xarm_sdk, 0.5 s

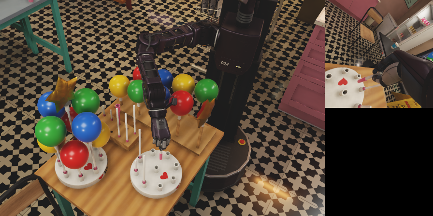R 647 -153 236, 15 -3 -99, 78 62 9, 1, tips 13 31 104, 20 44 105, 5 46 104, -9 35 51, -18 33 47. Base. Camera 1314 43 1204, -65 -20 -74, -34 94 4
arm.set_servo_cartesian([646.7, -152.9, 236.5, 174.6, 6.7, 128.2])
arm.set_gripper_position(11)
arm.move_thumb(12.6, 31.2, 103.7)
arm.move_index(19.5, 44.2, 105.1)
arm.move_middle(4.9, 45.7, 104.3)
arm.move_ring(-8.7, 34.7, 50.9)
arm.move_little(-17.9, 33.2, 46.5)
base.move(0.0, 0.0, 0.0)

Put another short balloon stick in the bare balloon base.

arm.set_servo_cartesian([700.6, -131.8, 166.3, 174.3, 7.0, 127.9])
arm.set_gripper_position(4)
arm.move_thumb(12.7, 34.0, 102.9)
arm.move_index(19.1, 42.3, 104.3)
arm.move_middle(4.9, 44.2, 103.7)
arm.move_ring(-8.9, 35.0, 50.7)
arm.move_little(-17.6, 33.1, 46.5)
